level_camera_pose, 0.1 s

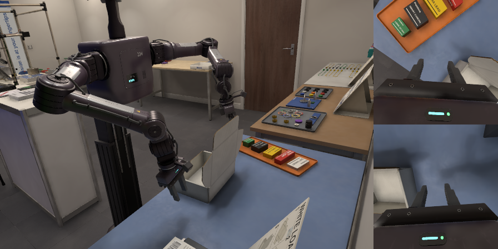R -63 559 733, 20 97 10, -55 19 -81, 40. L 197 498 1147, 23 97 -8, -4 -7 -100, 56. Base. Camera 675, -3 38 93, 100 7 0
R484640433520597510445519419040 L549624537523597492496493400056 B500500500

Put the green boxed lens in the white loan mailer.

R484640431519597512445521419040 L559626546517598497516494402056
